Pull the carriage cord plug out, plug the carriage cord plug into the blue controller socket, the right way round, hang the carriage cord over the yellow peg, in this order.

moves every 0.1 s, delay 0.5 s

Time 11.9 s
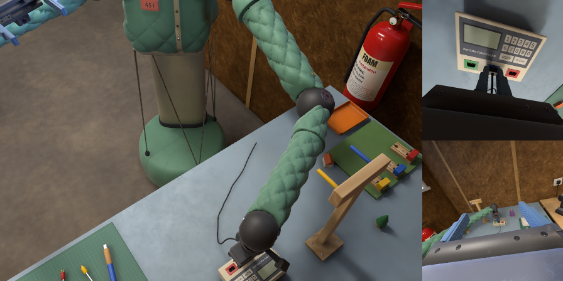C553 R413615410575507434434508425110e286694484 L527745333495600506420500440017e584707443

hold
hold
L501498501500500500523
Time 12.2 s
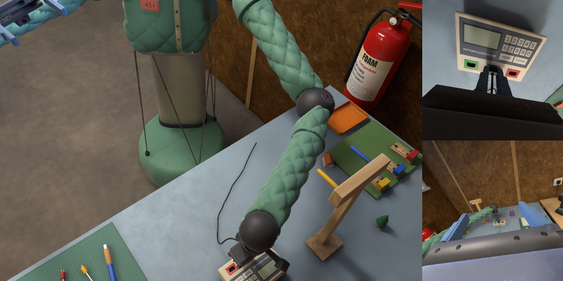C553 R413615410575507434434508425110e286694484 L527745333495600507420500440017e584707443

hold
hold
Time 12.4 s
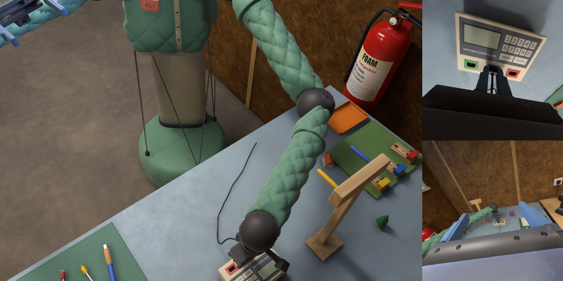C553 R413615410575507434434508425110e286694484 L527745333495600507420500440017e584707443

hold
L501494501
L501486501
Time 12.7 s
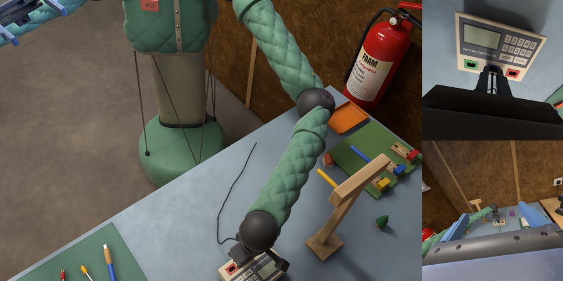C553 R413615410575507434434508425110e286694485 L527745333495600507420500440017e584707443

L501474502
L501461503e498479492
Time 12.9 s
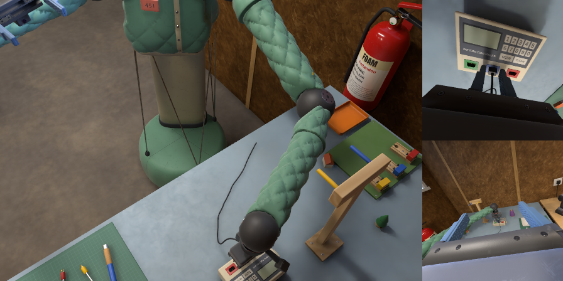C553 R413615410575507434434508425110e286694485 L527745333495600507420500440040e584707443

L500458510498503500500e508474496
L500463523495507499500e519481505
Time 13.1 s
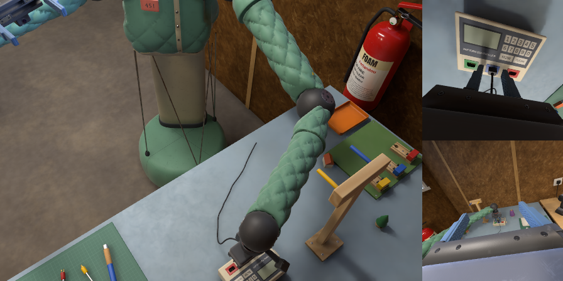C553 R413615410575507434434508425110e286694485 L527745333495600507420500440040e584707443

L499477535493511498500e530484514
L499490542492514498500e533490519
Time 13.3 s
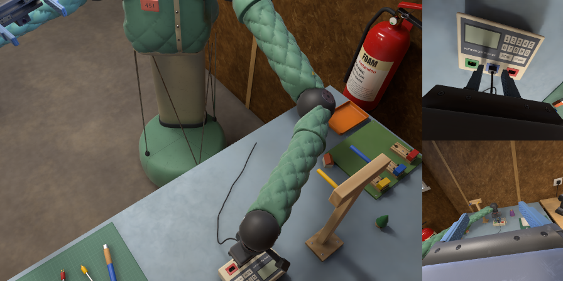C553 R413615410575507434434508425110e286694485 L527742333495600507420500440040e584706442

L499499545491515498500
L498502546491515498500
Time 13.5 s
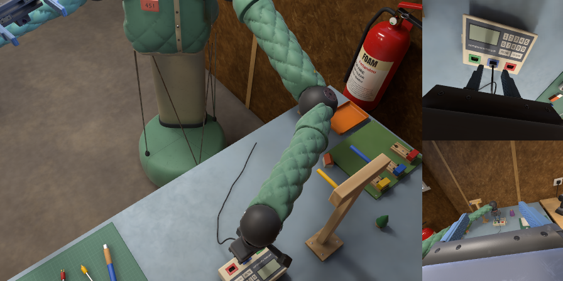C553 R413615410575507434434508425110e286694485 L527732333495600506420500440040e588699442

L497503545492515498500
L497504544492515498500
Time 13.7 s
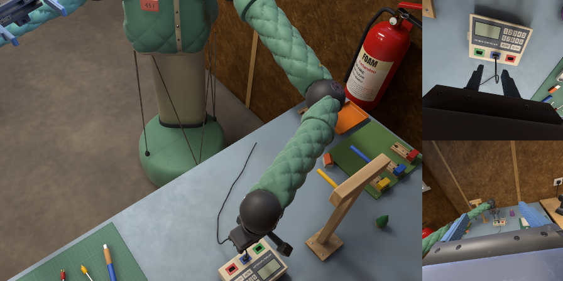C553 R413615410575507434434508425110e286694485 L527727337497600503417499444040e591697444

L497508546491515498497
L497514546491515498500
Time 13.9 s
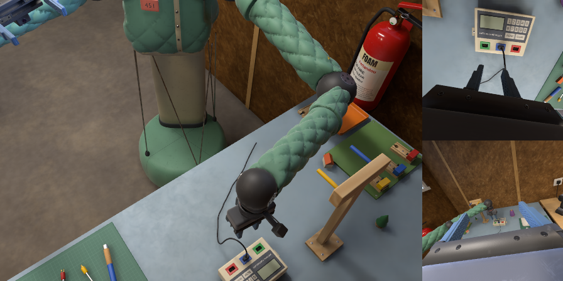C553 R413615410575507434434507425110e286694485 L526724348499600495411497455040e604694452

L497520544492515498500
L497527541492514499500
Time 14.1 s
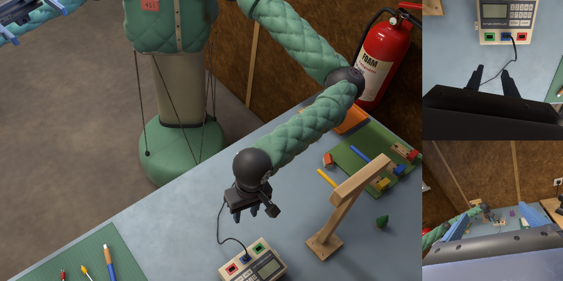C553 R413615410575507434434508425110e286694485 L525725358500599488406496466040e610695458

L497532537493513499495
L498533534494511499500
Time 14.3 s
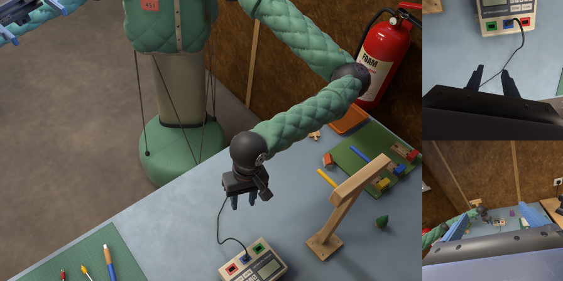C553 R413615410575507434434508425110e286694485 L524726367501598482403496477040e616696464

L498527526495508499500
L499520519496506499500
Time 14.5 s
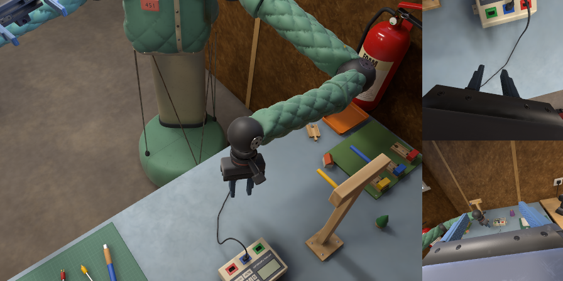C553 R413615410575507434434508425110e286694485 L523729377500597475401497488037e621698471

L499510511498504499500
hold
